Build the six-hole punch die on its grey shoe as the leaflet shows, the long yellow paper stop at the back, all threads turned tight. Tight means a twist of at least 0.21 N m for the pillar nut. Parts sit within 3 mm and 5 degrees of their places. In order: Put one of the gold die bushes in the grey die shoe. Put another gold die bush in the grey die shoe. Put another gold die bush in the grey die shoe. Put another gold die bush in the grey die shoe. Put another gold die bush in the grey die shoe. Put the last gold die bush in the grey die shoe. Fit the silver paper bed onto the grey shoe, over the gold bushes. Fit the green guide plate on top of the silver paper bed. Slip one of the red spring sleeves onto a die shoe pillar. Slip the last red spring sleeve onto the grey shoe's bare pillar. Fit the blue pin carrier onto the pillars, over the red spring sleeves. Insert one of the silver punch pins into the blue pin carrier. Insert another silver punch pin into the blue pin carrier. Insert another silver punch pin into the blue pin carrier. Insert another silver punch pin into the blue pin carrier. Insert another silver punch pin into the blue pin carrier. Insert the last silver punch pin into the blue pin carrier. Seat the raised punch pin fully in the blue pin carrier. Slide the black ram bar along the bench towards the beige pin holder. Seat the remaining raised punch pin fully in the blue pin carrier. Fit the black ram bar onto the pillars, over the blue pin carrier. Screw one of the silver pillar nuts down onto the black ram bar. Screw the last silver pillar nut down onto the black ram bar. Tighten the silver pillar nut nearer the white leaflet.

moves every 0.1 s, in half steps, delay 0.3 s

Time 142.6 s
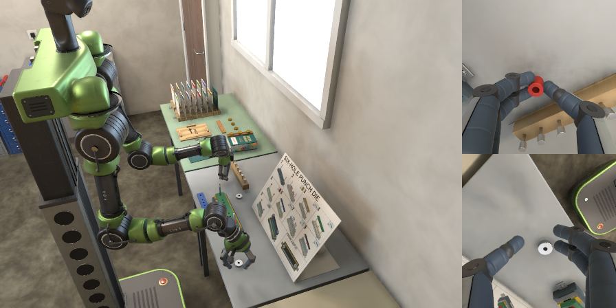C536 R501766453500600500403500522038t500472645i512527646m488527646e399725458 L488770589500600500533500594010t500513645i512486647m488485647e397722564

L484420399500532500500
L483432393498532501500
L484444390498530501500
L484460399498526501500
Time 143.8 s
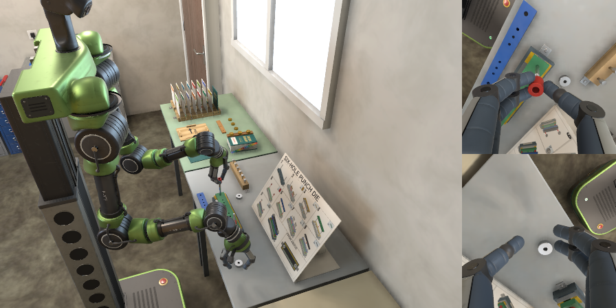C536 R501766453500600500403500522038t500472645i512527646m488527646e399725458 L483749554499600500566500575010t500513645i512486647m488485647e393723558

L499502503498500504500
L499506506497500507500
L499512506
L498514504498500504500
L498520501
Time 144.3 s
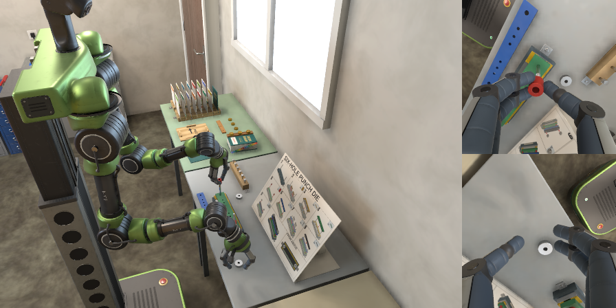C536 R501766453500600500403500522038t500472645i512527646m488527646e399725458 L484750554499600500566501575010t500513645i512486647m488485647e393723558

L497526499
L497534499
L497542499
L498550501
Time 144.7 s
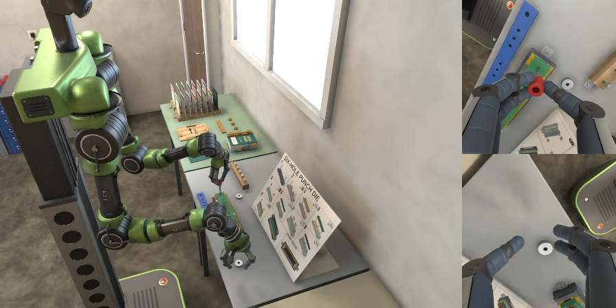C536 R502766453500600500403500522038t500472645i512527646m488527646e399725458 L484752554496600498566504575010t500513645i512486647m488485647e394723558

L498554501
L498552501
L497544499
L497530499
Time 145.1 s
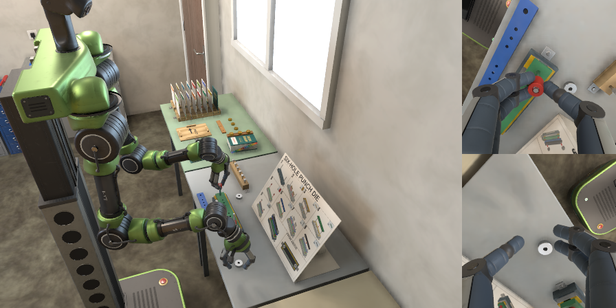C536 R501766453500600500403500522038t500472645i512527646m488527646e399725458 L484758554496600498566504575010t500513645i512486647m488485647e392723559

L497518499
L498510501t500493497i500507497
L498504501
hold
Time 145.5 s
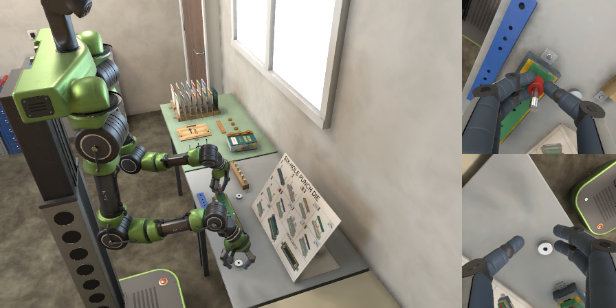C536 R501766453500600500403500522038t500472645i512527646m488527646e399725458 L484767554496600498566504575010t500513645i512486647m488485647e391724559

hold
Lt500494498i500504499m500506498
L498500501t500498499i500501499m500502499
Lt500501500i500499500m500499500
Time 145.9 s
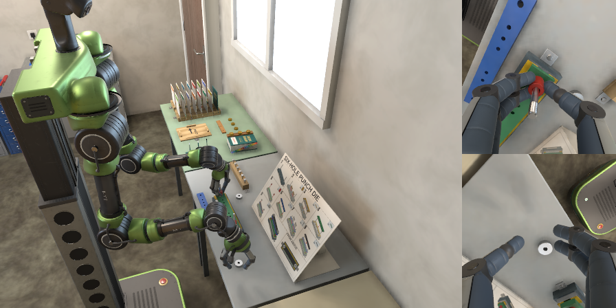C536 R501766453500600500403500522038t500472645i512527646m488527646e399725458 L484767554496600498566504575010t500513645i512487646m488486647e390724559

Lt500502500i500498500m500498500
Lt500503500i500497500m500497500
L497496499t500504500i500496500m500496500
L497478499t500512500i500487500m500488500
L497454499t500511500i500489500m500490500
L498432501t500509500i500492500
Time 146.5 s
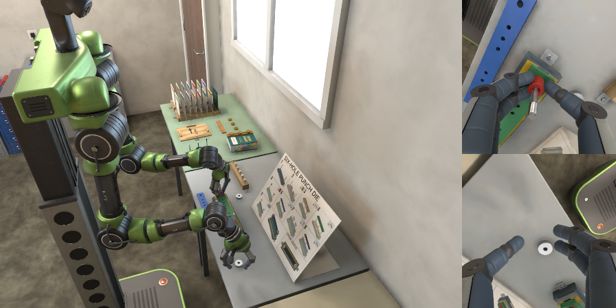C536 R501766453500600500403500522038t500472645i512527646m488527646e399725458 L484768554496600498566504575014t500515646i512484646m488483647e390724559

L498420501
L498418501
L494424499
L485438495498496501500
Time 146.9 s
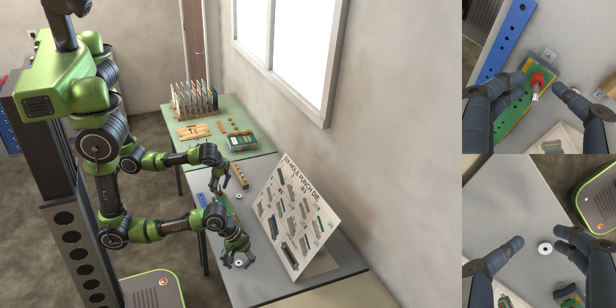C536 R501766453500600500403500522038t500472645i512527646m488527646e399725458 L484760554496600498566504575037t500527646i512473646m488473647e392723559

L470456490498494501500
L445478480497490502500
L418500471496486500500
L396522461494484501500
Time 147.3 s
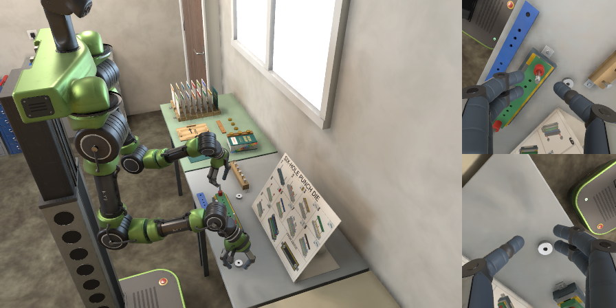C536 R502766453500600500403500522038t500472645i512527646m488527646e399725458 L483749554496600498566504575038t500528646i512473646m488472647e394723558

L385540456492482503500
L383558455493480504500
L388572459492478505500
L402584464493480504500
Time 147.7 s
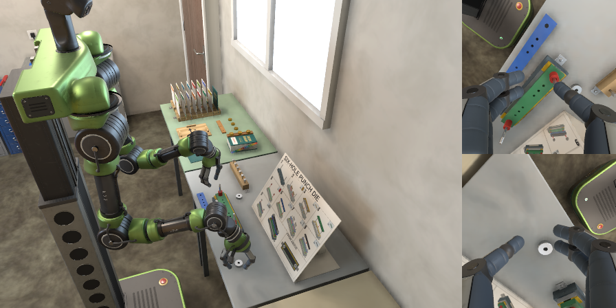C536 R502766453500600500403500522038t500472645i512527646m488527646e399725458 L472749550496600496561506579038t500528646i512473646m488472647e386724559

L421588471493482504500
L446582482493484504500
L468566490495488503500
L482542494
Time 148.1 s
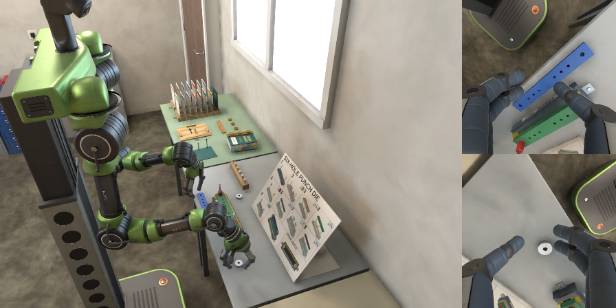C536 R501766453500600500403500522038t500472645i512527646m488527646e399725458 L455759543495599491551510585038t500528646i512473646m488472647e371725564

hold
hold
hold
L498500501
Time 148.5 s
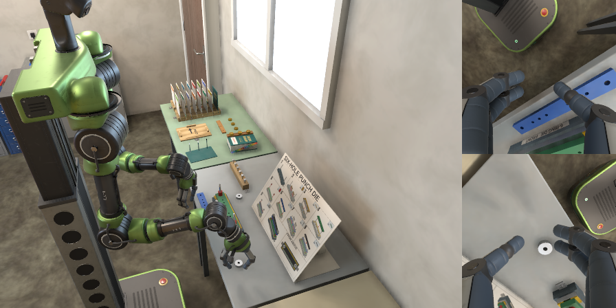C536 R501766453500600500403500522038t500472645i512527646m488527646e399725458 L448771541494599488545513588038t500528646i512473646m488472647e365725566

hold
Lt500504501i500496501m500497500
Lt500523502i500477502m500478502
Lt500551496i500450497m500452497
Lt500561486i500438487m500438487
Lt500554479i500449483m500450483
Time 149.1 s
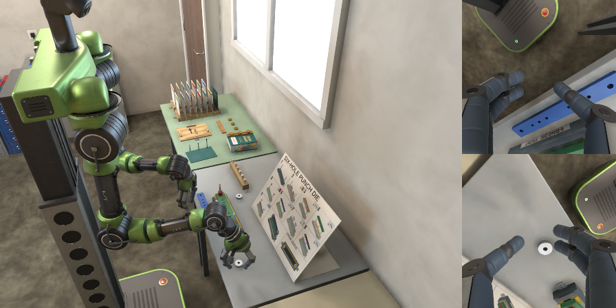C536 R501766453500600500403500522038t500472645i512527646m488527646e399725458 L448772540494599488545514588039t500529646i512473647m488472647e365725566

Lt500532482i500466482m500466482
Lm500483488
hold
hold
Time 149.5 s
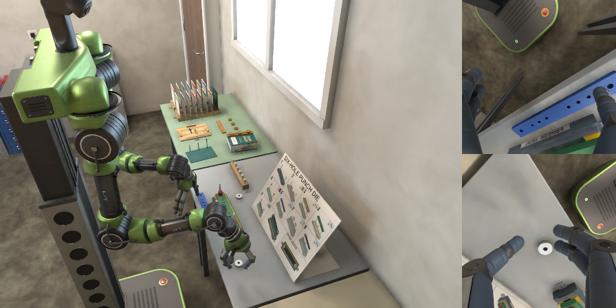C536 R501766453500600500403500522038t500472645i512527646m488527646e399725458 L448772540494599488545514588126t500588637i512414640m488415640e365725566

L497512499
L496524498
L496532498
L498532497
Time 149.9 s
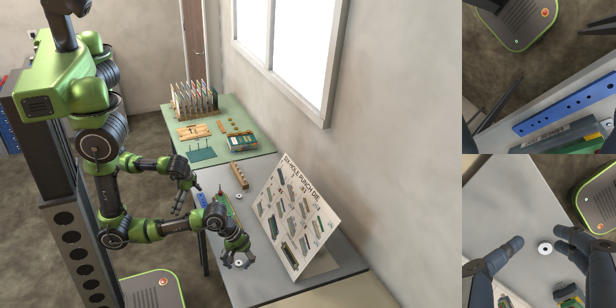C536 R501766453500600500403500522038t500472645i512527646m488527646e399725458 L448772540494599488545514588126t500602627i512398629m488400630e365725566

L499526498
L497520499
L498512501
hold
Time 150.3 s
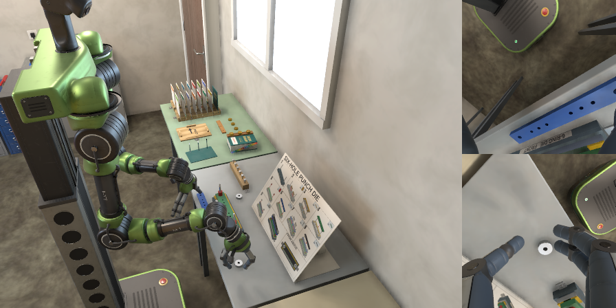C536 R501766453500600500403500522038t500472645i512527646m488527646e399725458 L448776540494599488545514588126t500602627i512398629m488400630e365725567

hold
hold
hold
L497506499
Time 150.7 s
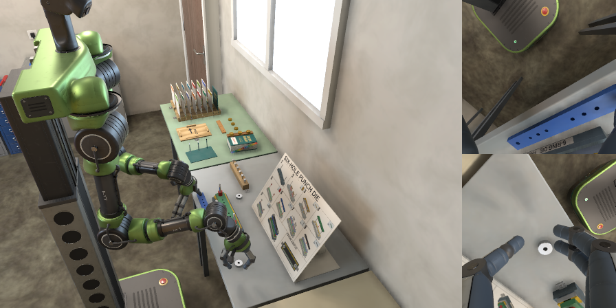C536 R501766453500600500403500522038t500472645i512527646m488527646e399725458 L448779540494599488545514588126t500602627i512398629m488400630e365725567

L497514499
L497518499
L498520501
L496518505
L495514510
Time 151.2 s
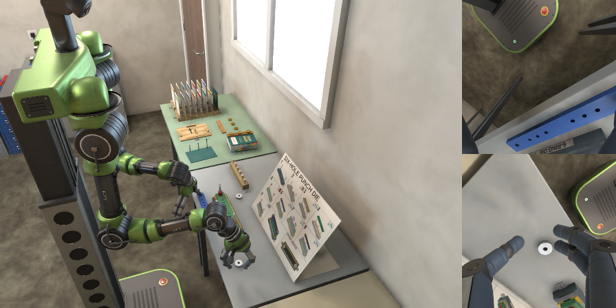C536 R501766453500600500403500522038t500472645i512527646m488527646e399725458 L448780540494599488545513589126t500603627i512398629m488400630e365725567

L490512522
L485510533493500504500
L481510545
L480510550
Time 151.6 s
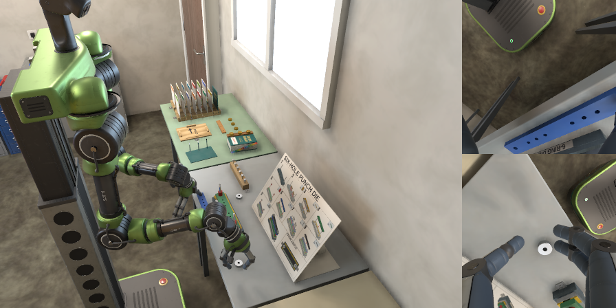C536 R501766452500600500403500522038t500472645i512527646m488527646e399725458 L447781541496599491545510589126t500604626i512398629m488400630e364724567

L475510555
L475510555t500498501
L475510555
L478510551t500498501
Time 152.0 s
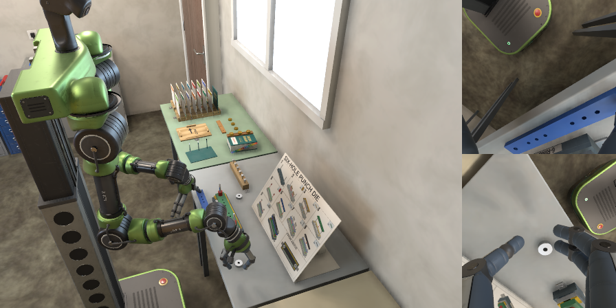C536 R501766453500600500403500522038t500472645i512527646m488527646e399725458 L445781548496599491546510588126t500604626i512398629m488400630e359724568

L480512543
L482512535t500501499
hold
L490510514t500502498
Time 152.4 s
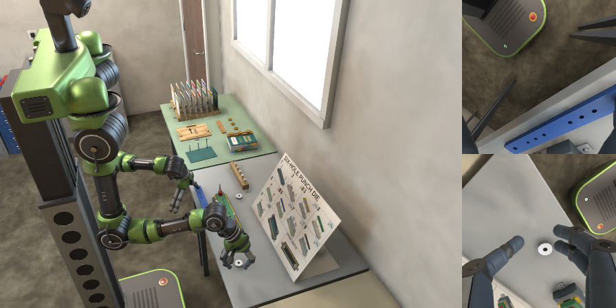C536 R501766452500600500403500522038t500472645i512527646m488527646e399725458 L443780556496600491546509588126t500601628i512398629m488400630e354723568

L493500507t500502498
L493486504
L495472503t500502498
L497458502t500503498
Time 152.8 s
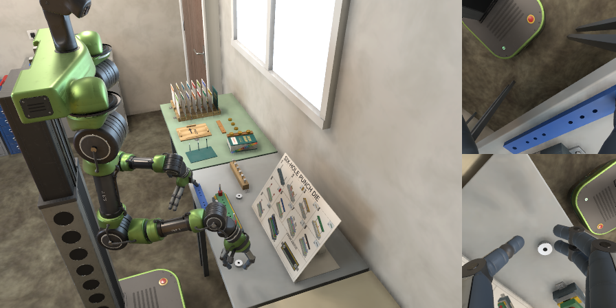C536 R501766453500600500403500522038t500472645i512527646m488527646e399725458 L442780558496600491546510588126t500602628i512398629m488400630e352722568

L498454501t500503498
L497458499t500501499
L497470499
hold
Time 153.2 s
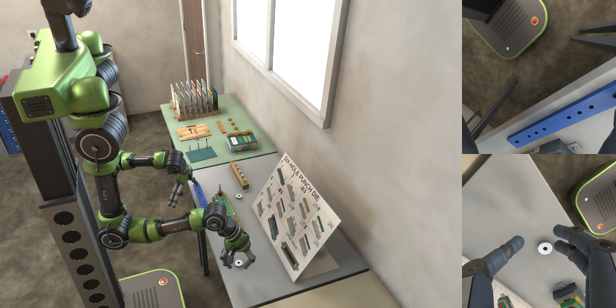C536 R501766453500600500403500522038t500472645i512527646m488527646e399725458 L441776559494599488545513588126t500604626i512398629m488400630e352722567

Lt500499500
hold
hold
hold
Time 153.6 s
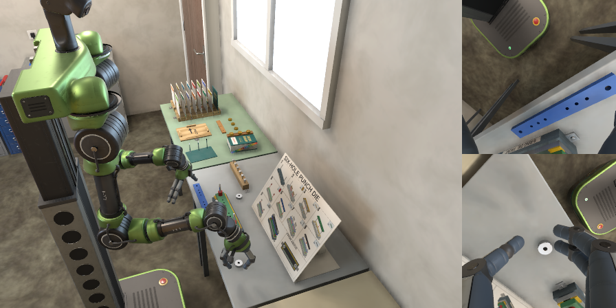C536 R501766453500600500403500522038t500472645i512527646m488527646e399725458 L441772559494599488544514589126t500603627i512398629m488400630e352723567

Lt500502499i500501501m500499500
Lt500496504i500508506m500505505
Lt500485511i500518512m500516511
Lt500477515i500525515m500524515
Lt500479513i500522513m500522513
hold
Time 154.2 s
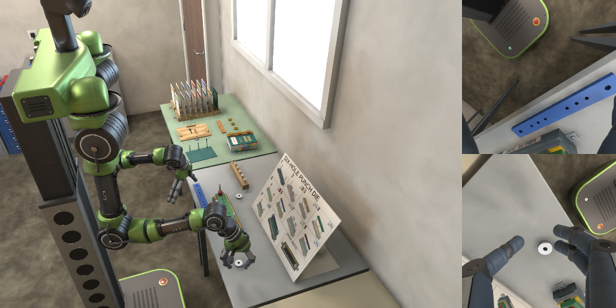C536 R501766453500600500403500522038t500472645i512527646m488527646e399725458 L441772559494599488544514589126t500599630i512401632m488401632e353723567

hold
Lm500503501
Li500501500
L502498499499504498500t500491500i500509500m500509500
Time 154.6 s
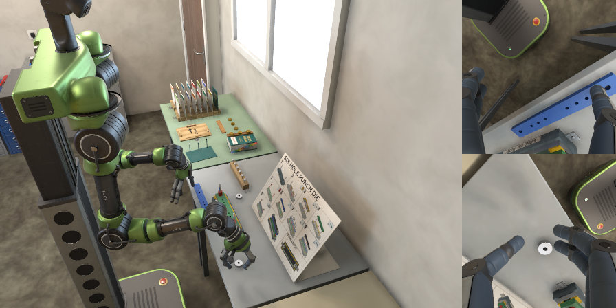C536 R501766453500600500403500522038t500472645i512527646m488527646e399725458 L441772559494599488544514589126t500577645i512424646m488424646e353723567

L507494500501510497500t500488500i500512500m500512500
L516490499502520496500t500489500i500511500m500511500
L527490498503530493500t500489499i500510499m500510499
L536492497505540492500t500489499i500510499m500511499
L541496498506544491500t500489500i500510500m500511500
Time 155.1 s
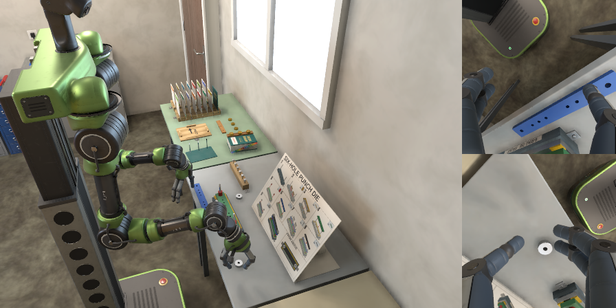C536 R501766453500600500403500522038t500472645i512527646m488527646e399725458 L442771559494599488547514587113t500566646i512436647m488436647e353723567

L544498499506548491500t500488500i500512500m500512500
L547500499506548491500t500487500i500512500m500513500
L546502498506548491500t500488500i500512500m500512500
L546506498506548491500t500488500i500512500m500512500
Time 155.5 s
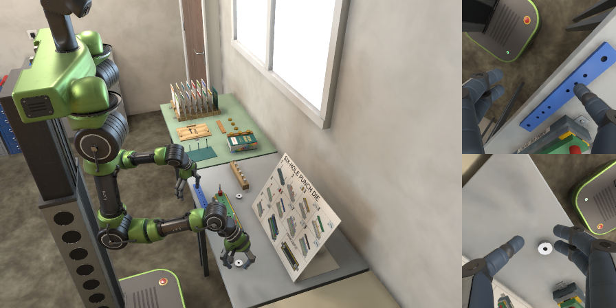C536 R501766453500600500403500522038t500472645i512527646m488527646e399725458 L449770558496600492568509573086t500552646i512449647m488449647e355723566

L544510499507548493500t500488500i500512500m500512500
L539512499506546494500t500499500i500501500m500501500
L532514499506540494500t500495499i500503499m500504499
L522514498504532495500t500497500i500504500m500503500
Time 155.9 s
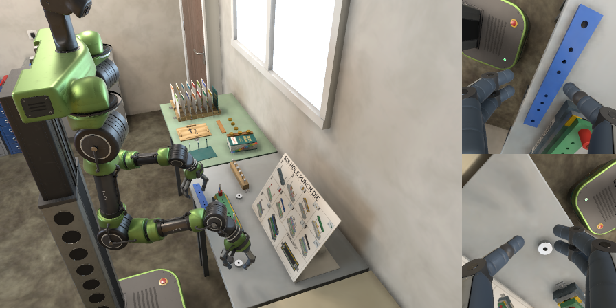C536 R501766453500600500403500522038t500472645i512527646m488527646e399725458 L455771558498600496583504555061t500539646i512461647m488462647e357724565

L512512500502522496500t500497500i500503500m500502500
L504506500t500495500i500505500m500504500
Lt500498500i500503500m500503500
Lt500498500i500502500m500502500
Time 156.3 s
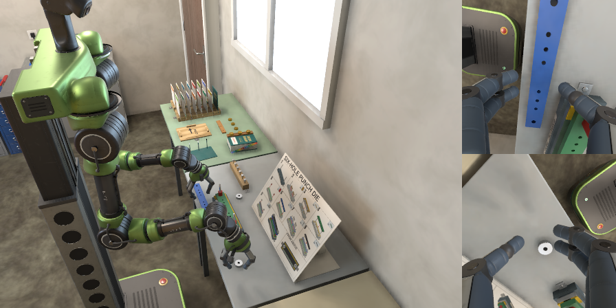C536 R501766453500600500403500522038t500472645i512527646m488527646e399725458 L461773558500600500594500535049t500533645i512467647m488467646e359724565

Lt500494499i500505499m500505499
Lt500500501i500501500m500501500
L498502501t500498500i500503500m500503500
L498510501t500497500i500503500m500502500
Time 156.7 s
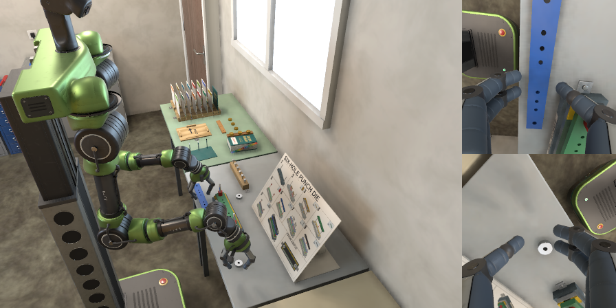C536 R501766453500600500403500522038t500472645i512527646m488527646e399725458 L461774558500600500595500533045t500531645i512469646m488469646e359724565

L497520499t500499500i500502501m500502501
L497526499t500495499i500503500m500502500
L497526499t500501500i500500501m500500501
L497522499
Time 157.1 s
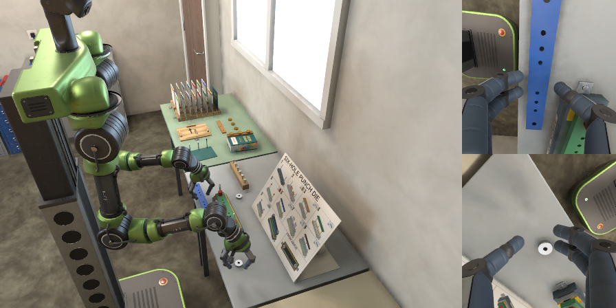C536 R501766453500600500403500522038t500472645i512527646m488527646e399725458 L461775558500600500594500533037t500527645i512473646m488473646e359724564

L497516499i500499500
hold
hold
hold
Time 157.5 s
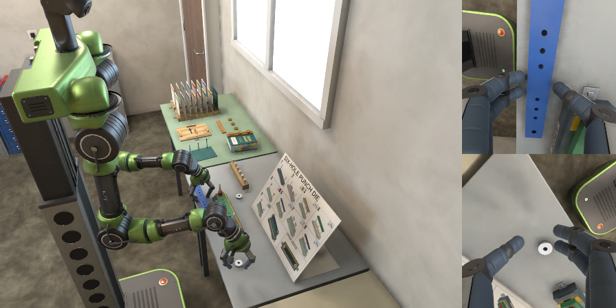C536 R501766453500600500403500522038t500472645i512527646m488527646e399725458 L461779558500600500594500533038t500528645i512473647m488473647e359724565

Lt500496500i500504500m500505500
Li500505500
Lt500496500m500506500
Lt500496500i500505500m500506500
Lt500501500i500505500m500506500
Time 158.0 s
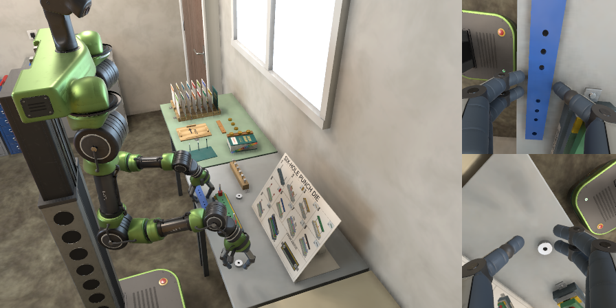C536 R501766453500600500403500522038t500472645i512527646m488527646e399725458 L461779558500600499594500533035t500526645i512474647m488473647e359724565

Li500501500m500506500
Lm500506500
Lm500506500
Lt500490497i500508497m500508497
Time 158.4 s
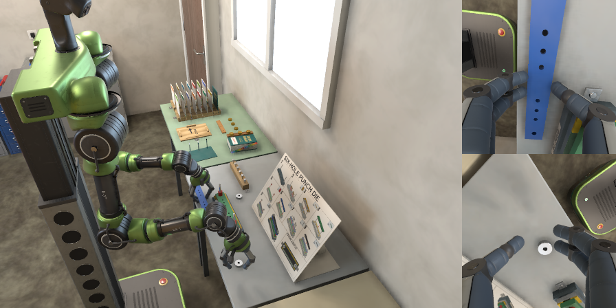C536 R501766453500600500403500522038t500472645i512527646m488527646e399725458 L461779558500600499594500533030t500525645i512478647m488478647e359724565

Lt500480493i500516495m500516494
Lt500472488i500522492m500522491
Lt500475489
Lt500477491
L498506501501500502500t500483493i500515494m500515494
L498508501t500482493i500514495m500514495
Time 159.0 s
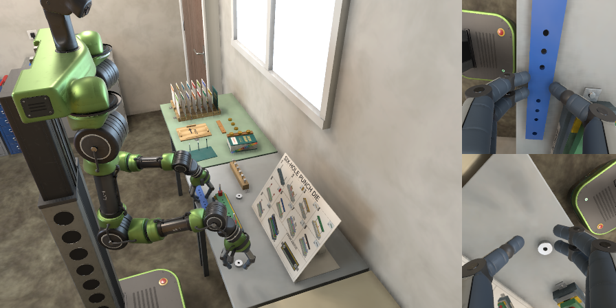C536 R501766453500600500403500522038t500472645i512527646m488527646e399725458 L461779558501600500594500533019t500518642i512482646m488482646e359724565

Lt500480492m500514495
hold
L496498500t500479491i500515494m500515494
L497480499
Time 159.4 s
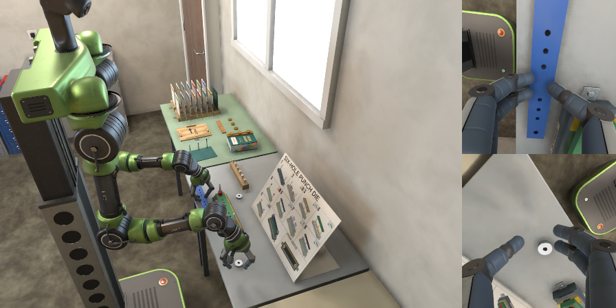C536 R501766453500600500403500522038t500472645i512527646m488527646e399725458 L462779558500600500594500533016t500519643i512485645m488485645e359724564

L500454493
L510422482500500500500
L521404466499500503500
L531398448
L542402431498502504500
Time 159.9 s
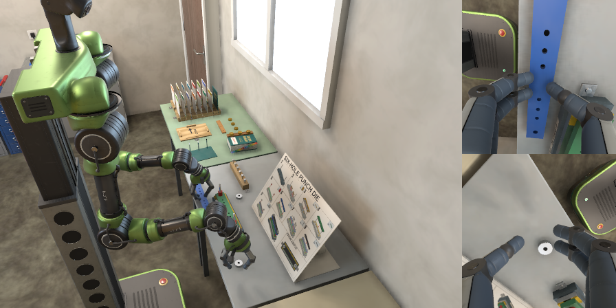C536 R502766453500600500403500522038t500472645i512527646m488527646e399725458 L462775557500600500594500533016t500518643i512485645m488485645e359724565

L549408420498502504500
L555418414
L558430408498500504500
L555446410
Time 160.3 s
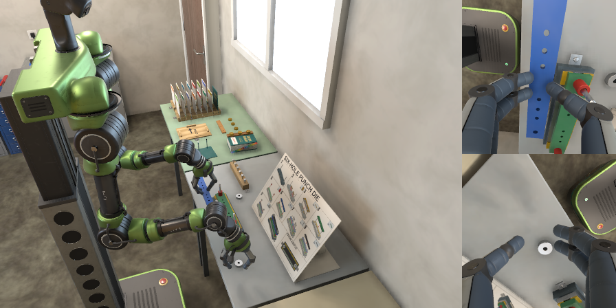C536 R501766453500600500403500522038t500472645i512527646m488527646e399725458 L467759549498600499595502532016t500518643i512485645m488485645e368725564

L551464419499500503500
L540484435
L526502455498502501500
R498498501 L515510474
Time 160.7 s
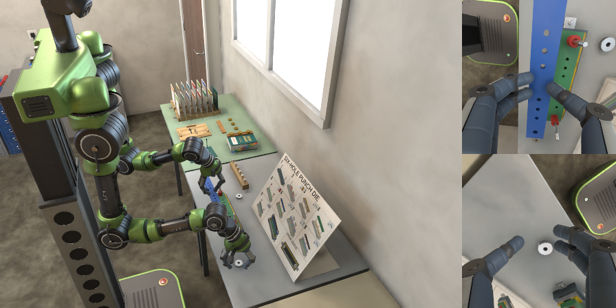C536 R502766453500600500403500522038t500472645i512527646m488527646e399725458 L476749534496600499595504532016t500518643i512485645m488485645e385725559

L505510490
hold
hold
hold
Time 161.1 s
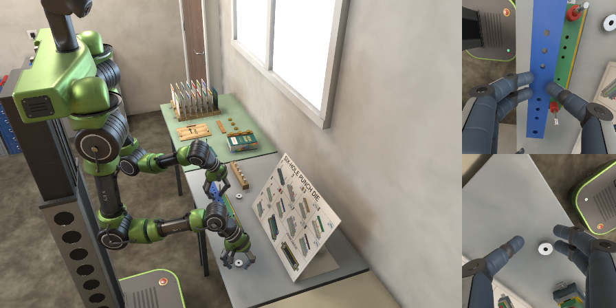C536 R502766453500600500403500522038t500472645i512527646m488527646e399725458 L481749527495600498595505532016t500518643i512485645m488485645e392723555

L512498504
L524498509
L537498515
L543500516
L537502515501498497500
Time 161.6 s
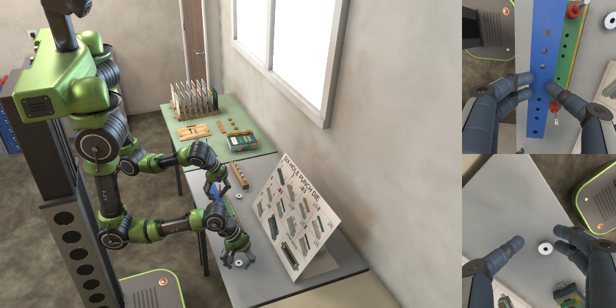C536 R502766453500600500403500522038t500472645i512527646m488527646e399725458 L481750527496600498595505531016t500518643i512485645m488485645e393723554

L531504512
L517506508
L508506505
L501504502
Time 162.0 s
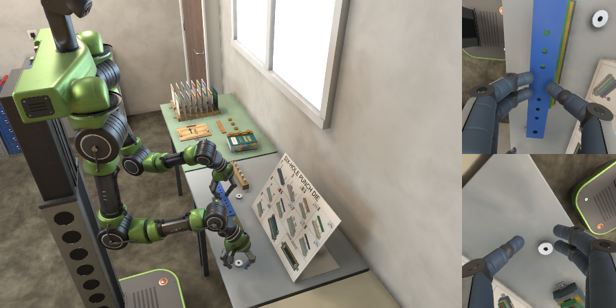C536 R502766453500600500403500522038t500472645i512527646m488527646e399725458 L488750529496600498595505532016t500518643i512485645m488485645e397722553

L498506501
L498508501
L498508501
L497506502
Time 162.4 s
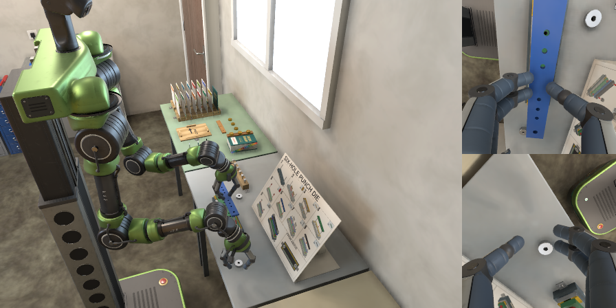C536 R502766453500600500403500522038t500472645i512527646m488527646e399725458 L490751530497600498595504532016t500518643i512485645m488485645e399722553

L497504502
L497502502
L498500504
hold
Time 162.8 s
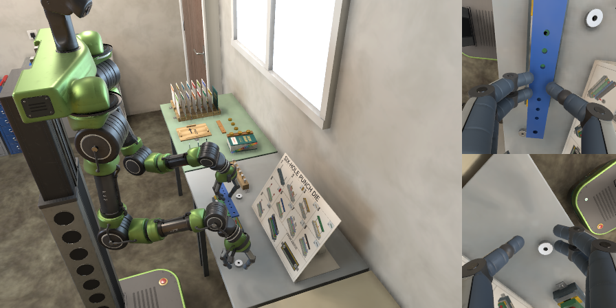C536 R502766453500600500403500522038t500472645i512527646m488527646e399725458 L491753530497600498595504532016t500518643i512485645m488485645e398722554

hold
hold
hold
L497498502
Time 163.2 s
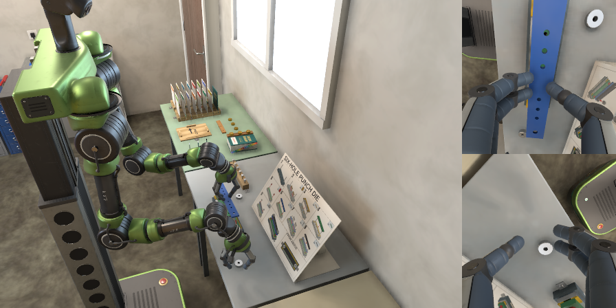C536 R502766453500600500403500522038t500472645i512527646m488527646e399725458 L490753530497600498595504532016t500518643i512485645m488485645e398722554

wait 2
L497500502
L498504501
L500508500
L501512502
L501512502
L498508501
L497506499500500500500
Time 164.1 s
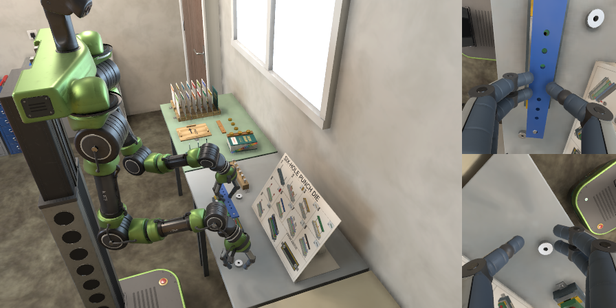C536 R502766453500600500403500522038t500472645i512527646m488527646e399725458 L491754530497600498595504532016t500517643i512485645m488484645e398722554

L496502500
L494504499
hold
L494502499
